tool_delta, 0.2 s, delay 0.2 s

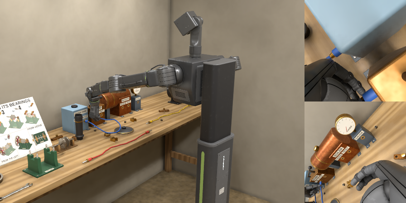R 128 611 2475, -68 8 -73, -55 61 57, 46, tips 13 10 105, 20 68 105, 5 68 105, -8 34 55, -18 33 50. L -343 772 2251, 35 71 61, 39 -70 59, 3, tips 11 -27 105, 20 -44 105, 5 -42 106, -9 -36 47, -18 -35 43. Base. Camera 838, 0 28 96, 100 -1 0

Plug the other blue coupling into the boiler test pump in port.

R500501500500500500501t500500500i500501500r500500500l500500500 L506501501500501500497t503481494i498507498m499509496r500501501l500500501 B500500500
